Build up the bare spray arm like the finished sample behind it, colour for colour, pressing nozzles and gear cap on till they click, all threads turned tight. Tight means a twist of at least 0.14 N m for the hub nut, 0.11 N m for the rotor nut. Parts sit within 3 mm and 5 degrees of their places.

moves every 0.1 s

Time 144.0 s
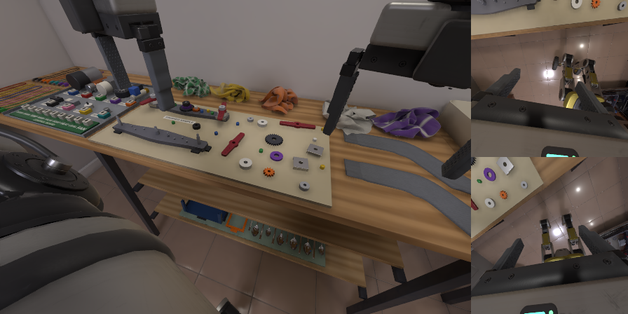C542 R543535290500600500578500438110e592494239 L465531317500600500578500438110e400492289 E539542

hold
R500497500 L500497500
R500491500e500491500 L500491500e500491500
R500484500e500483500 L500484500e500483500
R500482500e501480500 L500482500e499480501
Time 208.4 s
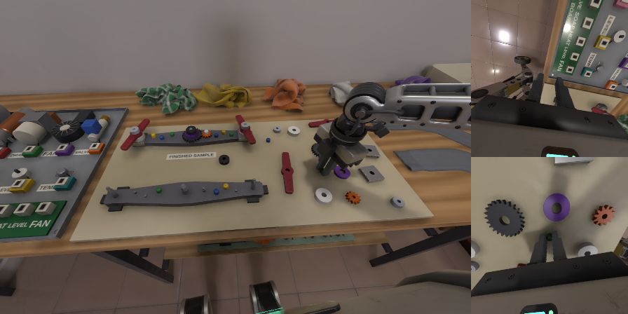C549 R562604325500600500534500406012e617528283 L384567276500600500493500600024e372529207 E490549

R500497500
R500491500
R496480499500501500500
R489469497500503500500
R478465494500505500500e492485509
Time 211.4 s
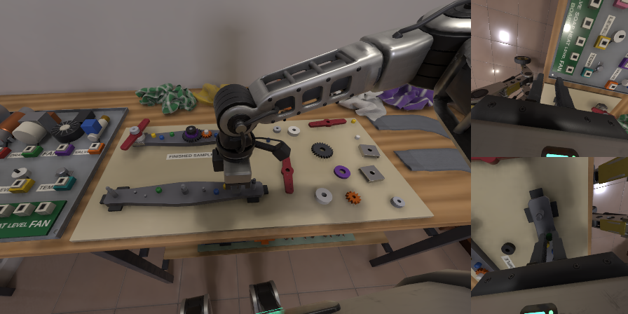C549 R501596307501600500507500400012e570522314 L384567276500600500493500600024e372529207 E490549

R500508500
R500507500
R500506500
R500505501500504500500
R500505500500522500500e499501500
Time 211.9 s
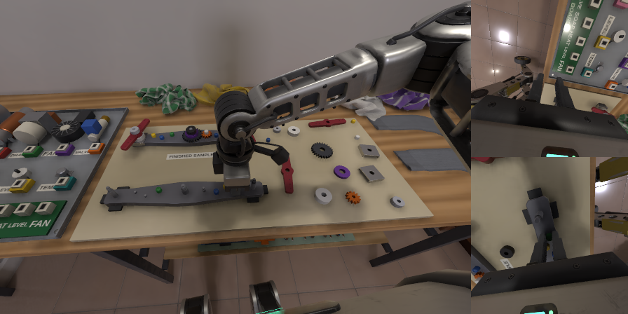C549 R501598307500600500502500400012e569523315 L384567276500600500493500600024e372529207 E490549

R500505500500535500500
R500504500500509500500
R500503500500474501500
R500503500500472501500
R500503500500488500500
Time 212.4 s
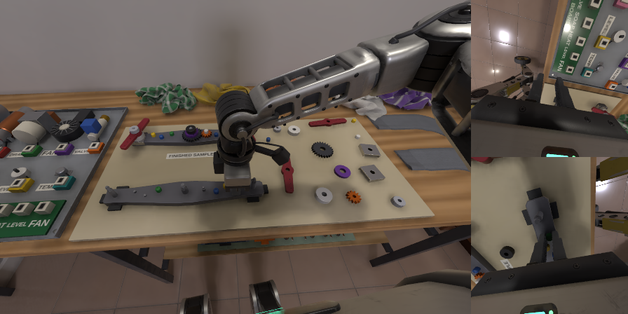C549 R501598307500600500506500400012e570523314 L384566276500600500493500600024e372529207 E490549

hold
hold
R500506500
R500509500
R500511500
R500513500
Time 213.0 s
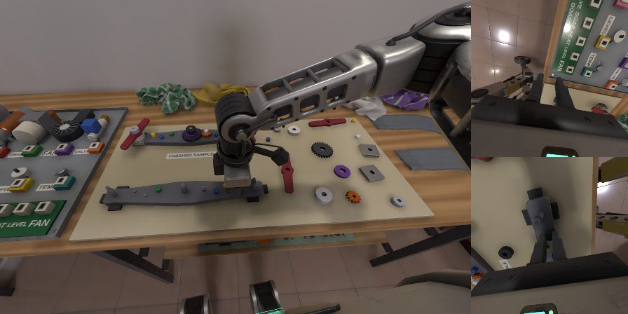C549 R501599307500600501507501400012e569524315 L384567276500600500493500600024e372529207 E490549

R500511500
R500512500
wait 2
R500507500
R500503500e499498500
R500500500
R500498500
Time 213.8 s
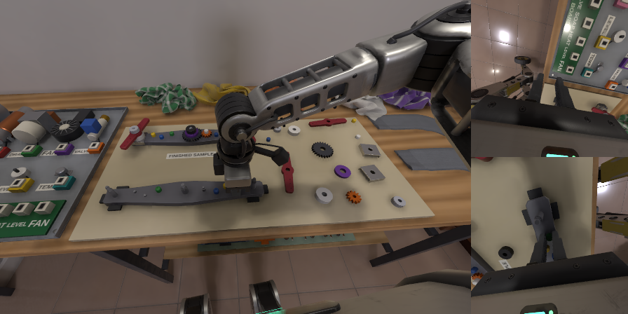C549 R501599307500600500507500400012e569523314 L384567276500600500493500600024e372529207 E490549

R500497500
hold
hold
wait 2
R500501500
R500503500500500500512
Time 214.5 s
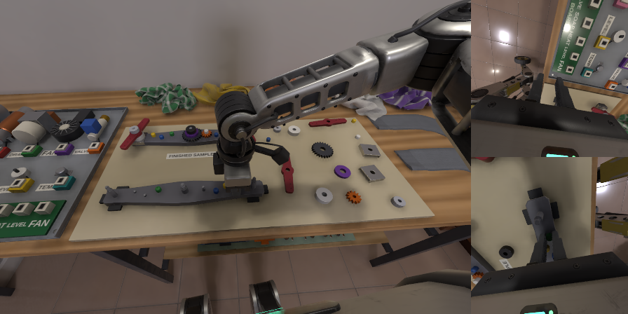C549 R501599307500600500507500400012e569522314 L384567276500600500493500600024e372529207 E490549

hold
hold
hold
R500499500
R500494501
R501487503
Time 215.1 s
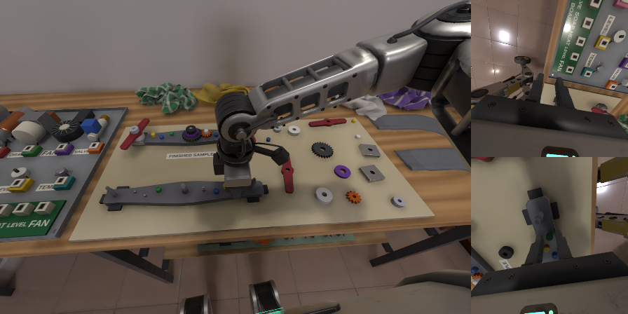C549 R501598307500600500507500400024e569522314 L384567276500600500493500600024e372529207 E490549

R506477510
R512471520500499500506
R518474533
R523483543
R526492548
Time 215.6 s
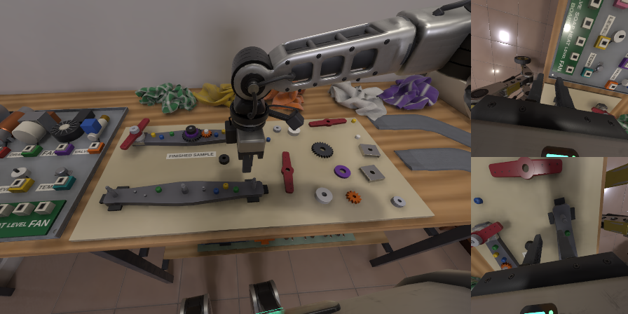C549 R508586320500600500507500400030e578518311 L384567276500600500493500600024e372529207 E490549

R527497549e515501495
R527500549e512501496
R527501548500499500500
R526504546
R523508542
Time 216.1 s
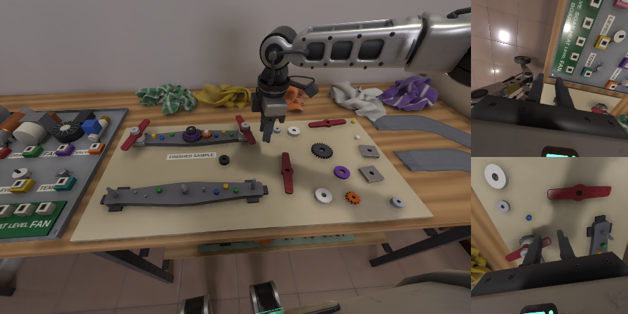C549 R522587345500600499508499400030e584520310 L384567276500600500493500600024e372529207 E490549

R517514532
R511518520
R505516510
R501512503
hold
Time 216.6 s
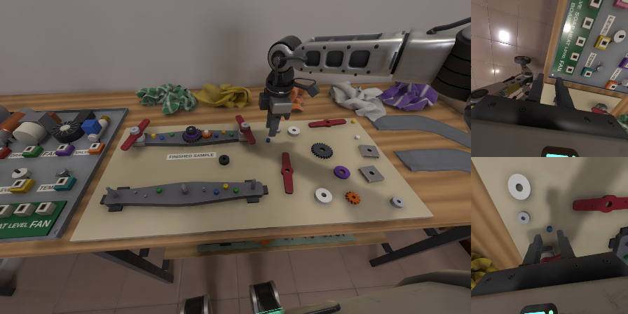C549 R528594355500600499508500400030e582525311 L384567276500600500493500600024e372529207 E490549

R500502500
hold
R500500500
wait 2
R500505500
R499512500
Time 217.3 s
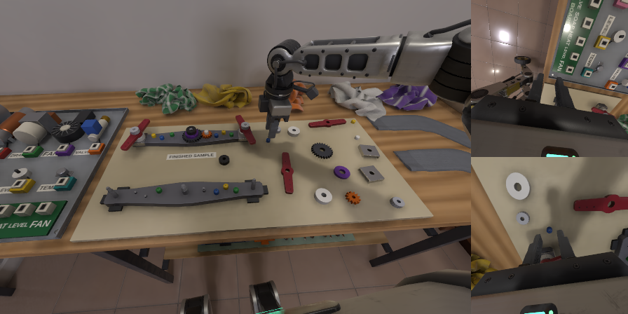C549 R527596355500600500508500400030e582525311 L384567276500600500493500600024e372529207 E490549

R499518500
R499520500
R500517500
R500511500
hold
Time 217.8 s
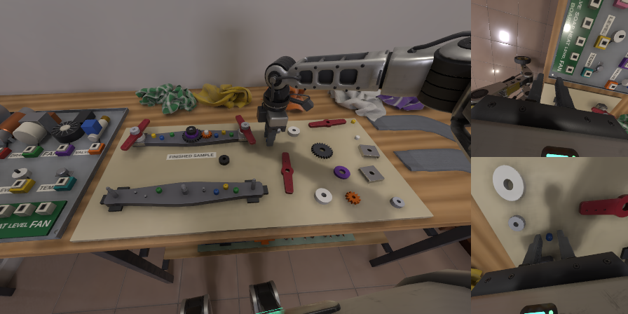C549 R527604355500600500508500400030e581530311 L384567276500600500493500600024e372529207 E490549

hold
hold
R500500500500499500470
hold
R500500500500500500500
hold
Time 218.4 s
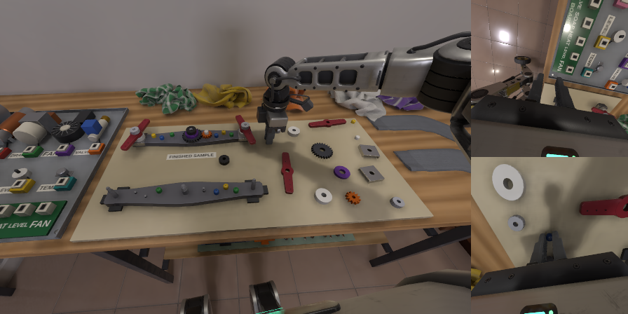C549 R527604355500600500509500400012e581530311 L384567276500600500493500600024e372529207 E490549

R500497500
R500491500
R498481499
R494470497
R485468490
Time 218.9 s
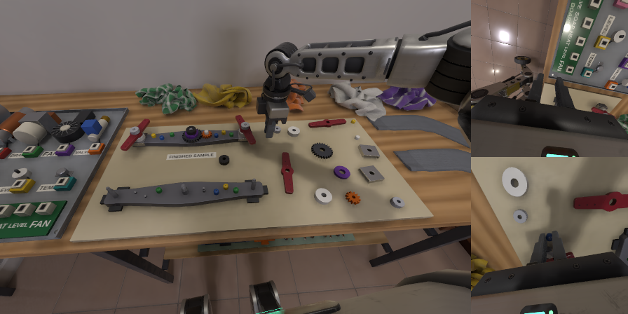C549 R525595354500600500509500400012e582526311 L384567276500600500493500600024e372529207 E490549

R471475481e488483503
R460485474
R455494472500501500500
R455499471
R455500471
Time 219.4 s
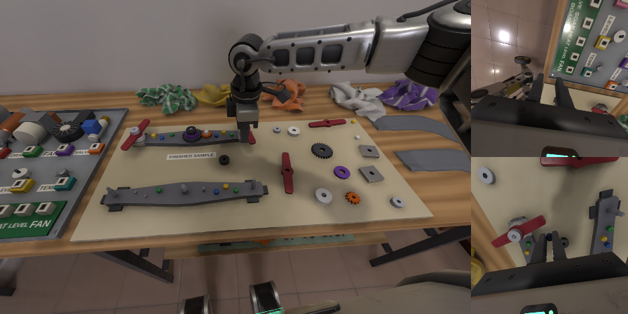C549 R504589340500600500508500400012e571521314 L384567276500600500493500600024e372529207 E490549

R455500471
R455500471
R455500471
R455500471
R455501471500501500500
